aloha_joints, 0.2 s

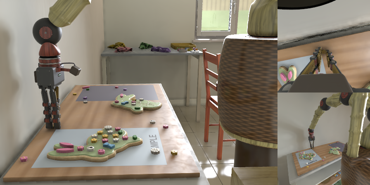R joints -30 58 24 55 0 43 18, 666 375 36, 0 0 -100, 21 -98 0, 16. Torso joints 368. Base. Camera 118 1092 353, 33 -91 -25, -94 -34 -1
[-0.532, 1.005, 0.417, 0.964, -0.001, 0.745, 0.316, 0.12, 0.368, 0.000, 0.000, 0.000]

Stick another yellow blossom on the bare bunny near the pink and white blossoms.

[-0.532, 0.997, 0.418, 0.970, -0.001, 0.748, 0.317, 0.09, 0.368, 0.000, 0.000, 0.000]
